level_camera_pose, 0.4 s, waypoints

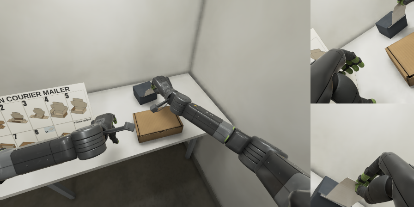R -9 484 585, -32 70 64, -32 -71 63, 0, tips 15 40 124, 20 50 125, 4 52 125, -12 49 121, -27 49 109. L -161 499 329, 9 98 20, 28 17 -94, 70, tips 15 -4 124, 21 -89 125, 4 -89 125, -13 -90 122, -27 -88 110. Base. Head -7 46. Camera 661, 0 72 70, 100 0 0
R498621396468570564468429563000t500500500i500500500m500500500r500500500l500500500 L460625332509598520528517406070t500500500i500500500m500500500r500500500l500500500 B500500500 E500500

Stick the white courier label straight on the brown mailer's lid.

R505622374473561575479421557000t501511496i500492497m500496498r500499500 Li500499500l500496499
